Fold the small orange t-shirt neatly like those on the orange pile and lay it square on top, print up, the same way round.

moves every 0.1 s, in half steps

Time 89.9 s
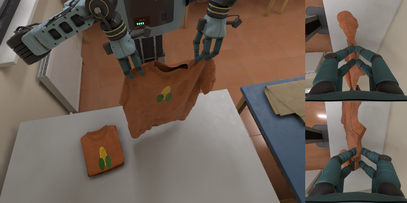C557 R478610352524596484518480404000t519499631i519515630m481512631r481497631e396590366 L534610364484596477525481405000t519504632i519489632m481492632r481506632e600562428

hold
hold
hold
hold
Lm500541467
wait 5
B495502499
B485506497
B473510495
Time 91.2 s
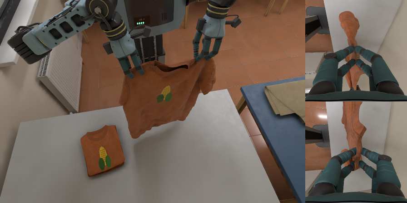C557 R478611354524596485517480403000t519499631i519515630m481512631r481497631e396590370 L534611367484596477524481405000t519504632i519489632m481492632r481506632e601562430

B462514493
B453518492
L502496514498500500500 B447520490
B443522489
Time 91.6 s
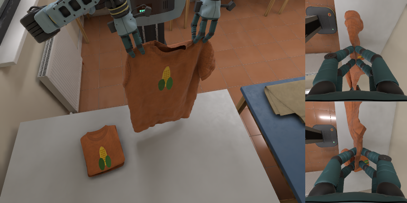C557 R478610379524596483515479403000t519499631i519515630m481512631r481497631e396590392 L535610390484596477522480404000t519504632i519489632m481492632r481506632e603562448

B440523489
B440523489
B443521490
B448520491
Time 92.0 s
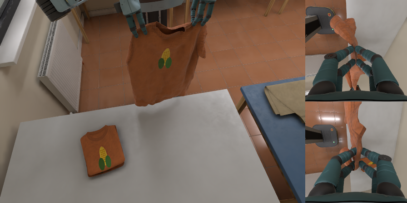C557 R480610406523596482512479403000t519499631i519515630m481512631r481497631e399590422 L537610415483596477519480404000t519504632i519489632m481492632r481507632e607562471

B455517492
B464514493
B475510495
B486505497
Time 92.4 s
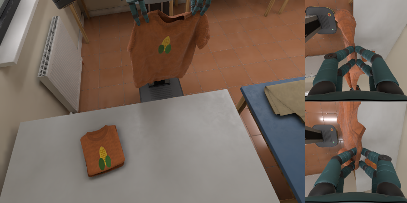C557 R482610422523596482510479403000t519499631i519515630m481512631r481497631e401590441 L539610430483596477517480404000t519504632i519489632m481492632r481507632e610562486

hold
hold
hold
hold
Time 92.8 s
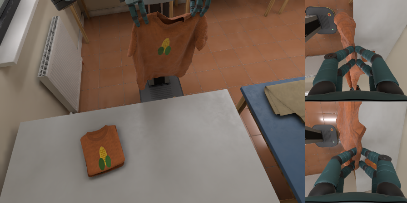C557 R481611420523596483510480403000t519499631i519515630m481512631r481497631e401590442 L538611428483596478517481403000t519504632i519489632m481492632r481507632e610562487

hold
hold
hold
hold
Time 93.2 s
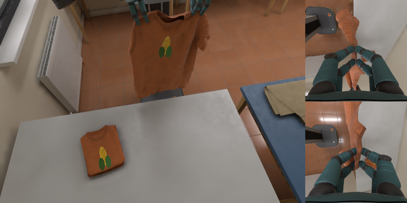C557 R481610422523596482510479403000t519499631i519515630m481512631r481497631e400590443 L539610430483596477517480403000t519504632i519489632m481492632r481507632e610562487

hold
hold
hold
R499498506
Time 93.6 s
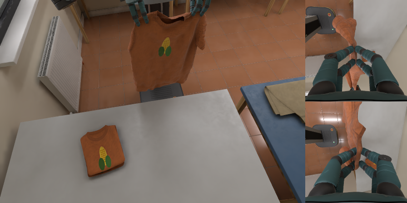C557 R481610421523596482510480403000t519499631i519515630m481512631r481497631e401590443 L538610429483596478517481403000t519504632i519489632m481492632r481507632e610562487

hold
hold
hold
hold
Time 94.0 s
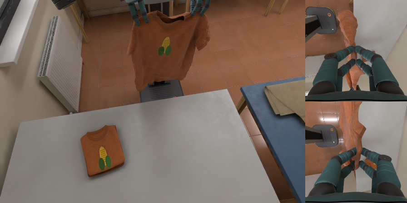C557 R481610421523596482510479403000t519499631i519515630m481512631r481497631e400590443 L539610429483596478517480403000t519504632i519489632m481492632r481507632e610562487

hold
hold
hold
hold
